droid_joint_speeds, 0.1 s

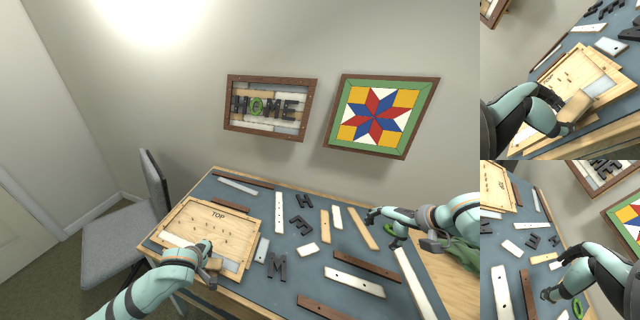R joints -8 89 15 127 93 -69 48, 401 -374 219, -1 -1 -100, 99 17 -1, 58, tips 13 4 105, 18 75 106, 3 75 105. L joints 22 29 -39 126 42 -108 80, 407 112 57, 2 -1 -100, -99 15 -2, 30, tips 13 -15 104, 17 -57 105, 4 -57 105. Torso joints 272. Base. Head 0 27. Camera 140 6 621, 84 0 -54, 0 -100 0

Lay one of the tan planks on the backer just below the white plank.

[-0.04, -0.03, 0.04, -0.01, 0.01, 0.00, -0.04, 0.28, 0.000, 0.000, 0.000, 0.000, 0.000, 0.000, 0.000, 0.000, 0.000, 0.01, -0.03, -0.01, 0.00, -0.01, -0.04, 0.02, 0.82, 0.000, 0.000, 0.000, 0.000, 0.000, 0.000, 0.000, 0.000, 0.000, 0.000, 0.033, 0.058, 0.08, 0.00, 0.00]
